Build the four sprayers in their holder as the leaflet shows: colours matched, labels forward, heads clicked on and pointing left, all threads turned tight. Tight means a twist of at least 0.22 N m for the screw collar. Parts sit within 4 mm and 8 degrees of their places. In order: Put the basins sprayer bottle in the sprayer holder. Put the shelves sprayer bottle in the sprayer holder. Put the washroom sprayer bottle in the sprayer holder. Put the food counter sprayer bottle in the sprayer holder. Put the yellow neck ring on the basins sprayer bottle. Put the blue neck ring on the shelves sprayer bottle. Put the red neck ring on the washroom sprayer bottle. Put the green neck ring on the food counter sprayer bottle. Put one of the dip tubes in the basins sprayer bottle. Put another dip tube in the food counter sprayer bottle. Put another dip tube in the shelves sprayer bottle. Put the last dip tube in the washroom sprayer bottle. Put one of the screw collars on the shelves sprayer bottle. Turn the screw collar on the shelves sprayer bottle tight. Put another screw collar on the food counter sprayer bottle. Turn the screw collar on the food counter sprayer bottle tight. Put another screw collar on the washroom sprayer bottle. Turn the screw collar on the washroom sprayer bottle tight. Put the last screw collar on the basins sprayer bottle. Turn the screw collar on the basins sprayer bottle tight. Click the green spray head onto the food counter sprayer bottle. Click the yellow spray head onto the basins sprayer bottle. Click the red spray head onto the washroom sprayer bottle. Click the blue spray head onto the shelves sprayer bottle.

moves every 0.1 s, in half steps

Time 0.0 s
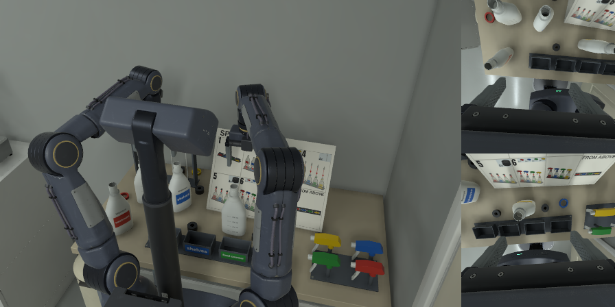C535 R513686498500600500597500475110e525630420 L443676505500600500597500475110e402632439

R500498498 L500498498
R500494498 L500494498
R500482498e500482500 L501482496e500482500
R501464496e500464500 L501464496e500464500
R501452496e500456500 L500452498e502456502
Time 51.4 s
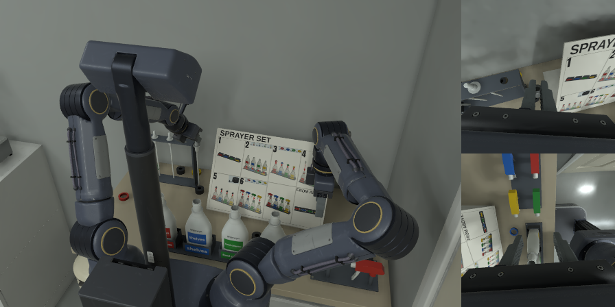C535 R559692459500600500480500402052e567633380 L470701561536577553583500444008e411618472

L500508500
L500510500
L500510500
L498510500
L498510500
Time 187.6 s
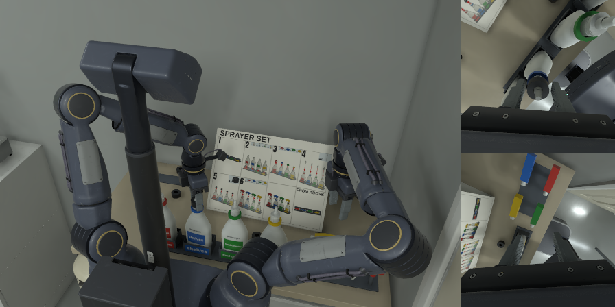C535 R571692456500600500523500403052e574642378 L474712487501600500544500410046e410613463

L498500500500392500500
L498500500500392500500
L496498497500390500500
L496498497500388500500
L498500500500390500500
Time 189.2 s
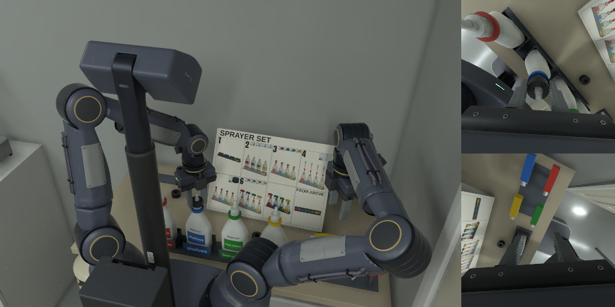C535 R571692456500600500523500403052e574642378 L474712487500600500587500549035e415611456

hold
L498500498500512500500
L498500498500552498500
L496500499500592498500
L496500499500606500500
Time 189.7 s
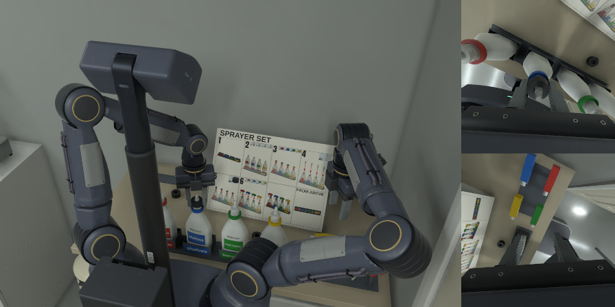C535 R571692456500600500523500403052e574642378 L474712487500600500600500503034e414611458

L498500500500608500500
L498500500500610500500
L498500500500612500500
L496500497500610500500
L496500497500610498500
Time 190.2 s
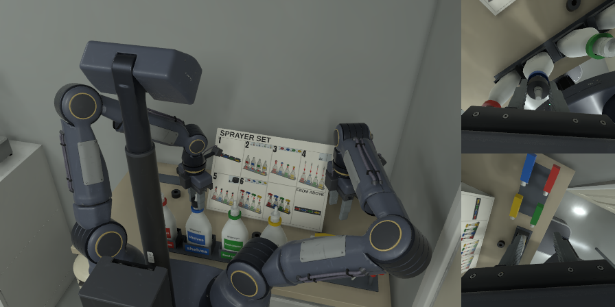C535 R571692456500600500523500403052e574642378 L474712487500600500552500415034e411613462

L496500497500610500500
L498500500500610500500
L498500500500610500500
L498500498500610500500
L498500498500610500500
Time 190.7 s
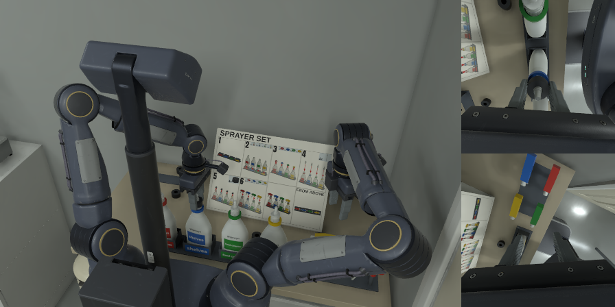C535 R571692456500600500523500403052e574642378 L474712487500600500452500412034e409615466

L496500499500610500500
L496500499500610500500
L496500497500612500500
L498500498500612500500
L498500500500604500500
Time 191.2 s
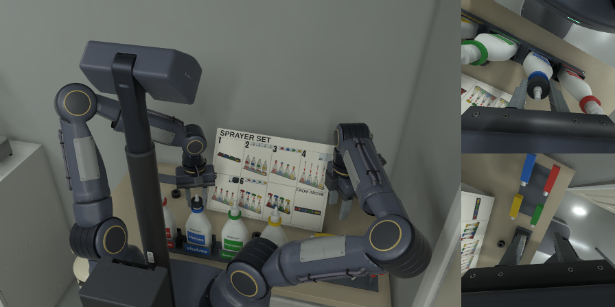C535 R571692456500600500523500403052e574642378 L474712487500600500400500497034e406617471

L496500499500584500500
L496500497500564500500
L498500498500546500500
L498500500500532500500
L498500500500526500500
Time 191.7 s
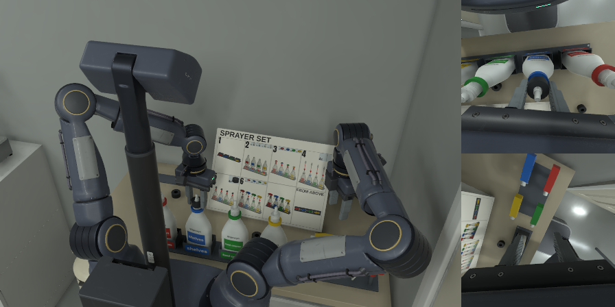C535 R571692456500600500523500403052e574642378 L474712487500600500411500545034e405619474

L496500497500526500500
L496500497500526500500
L498500498500528500500
L498500500500526500500
L498500500500524500500
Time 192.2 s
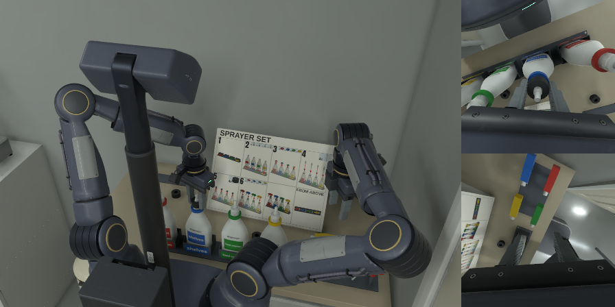C535 R571692456500600500523500403052e574642378 L474712487500600500424500565034e404620476

L498500500500520500500
L498500498500492500500
hold
hold
hold
hold
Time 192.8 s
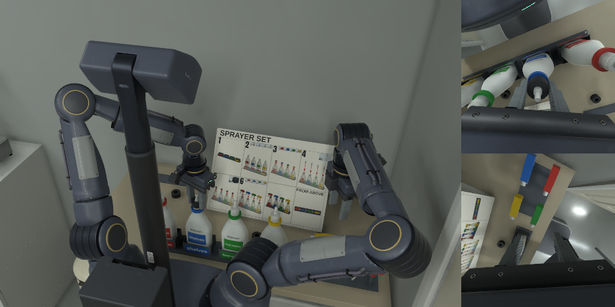C535 R571692456500600500523500403052e574642378 L474712487500600500423500564034e404620476

L496498499500492500500
L496498499500486500500
L498500498500490500500
hold
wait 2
L498500498500500500518
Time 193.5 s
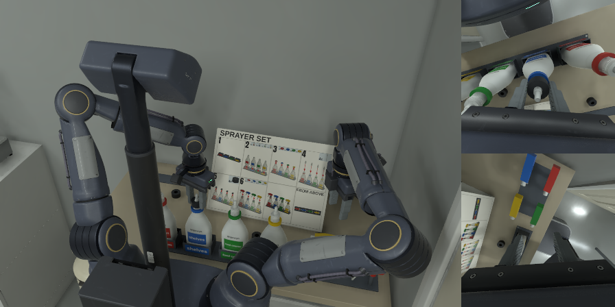C535 R571692456500600500523500403052e574642378 L474712487500600500419500558034e404620475

hold
hold
hold
hold
hold
L498488500
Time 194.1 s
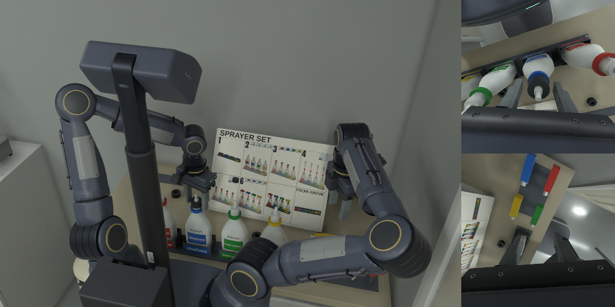C535 R571692456500600500523500403052e574642378 L474713487500600500419500558052e404620475

L498472500
L498454500500498498500
L496438499
L497444510500492500500
L496470524500480500500
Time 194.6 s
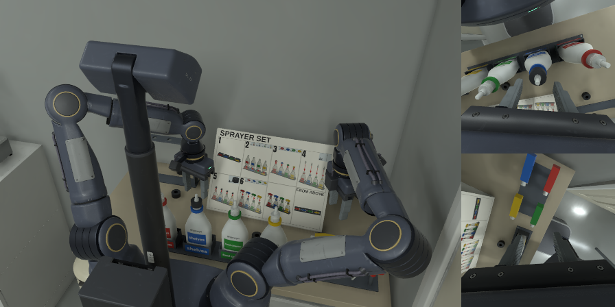C535 R571691456500600500523500403052e574642378 L474700488500600500417500556052e401618470

L494498542502468500500
L489520559502456500500
L481536572502448500500
L470550578502442500500
L460560581502440498500
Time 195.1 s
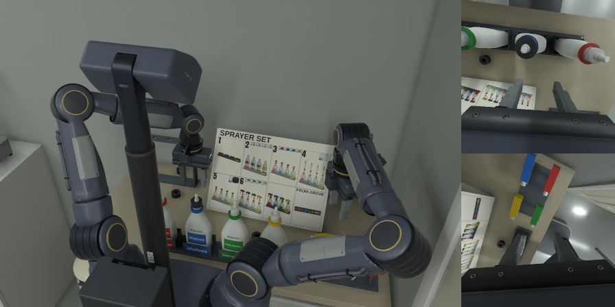C535 R571692456500600500523500403052e574642378 L470707504500600501401500517052e403620475

L451566584502438498500
L450570582502438500500
L450578580502438500500
L454578578502440500500
L456578580502442500500
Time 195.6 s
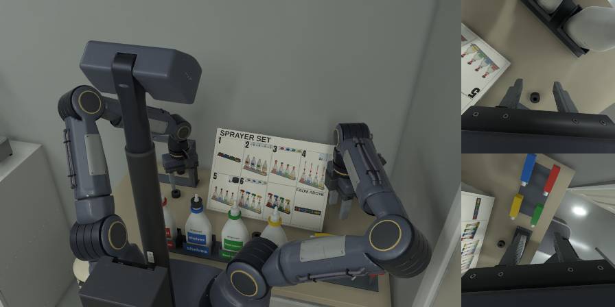C535 R571691456500600500523500403052e574642378 L457727527499600501409500459052e404628486

L459578585500442500500
L463572588500446500500
L470566582500452498500
L475562571500462498500
L484550550500474498500
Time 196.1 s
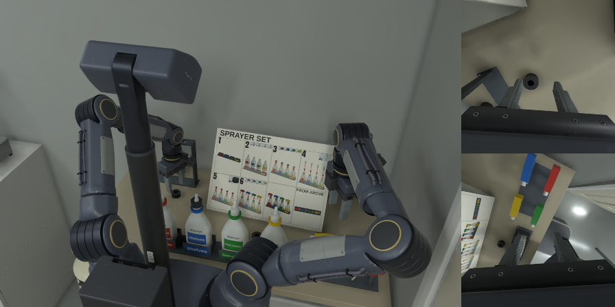C535 R571692456500600500523500403052e574642378 L448747550499600500438499422052e408642501

L492540527502486500500
L496526512502494500500
hold
hold
hold
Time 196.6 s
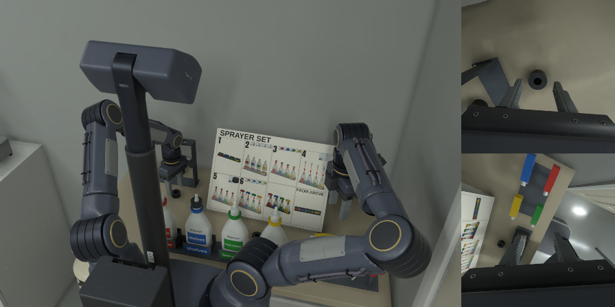C535 R571692456500600500523500403052e574642378 L447753554500600500444500417052e409647504

hold
hold
hold
L500498498
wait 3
L498512498
L498526498
